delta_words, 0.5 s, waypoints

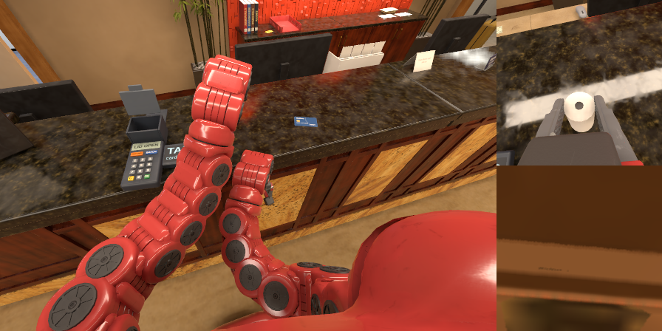R 32 713 395, 0 100 0, 96 0 29, 80. L -56 399 575, -9 76 65, 99 0 14, 38. Camera 1700, 0 77 63, 100 0 0

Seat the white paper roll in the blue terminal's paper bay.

R right 0 tipaway 0 L left 212 up 30 near 36 tipaway 10 tipleft 1 close 3
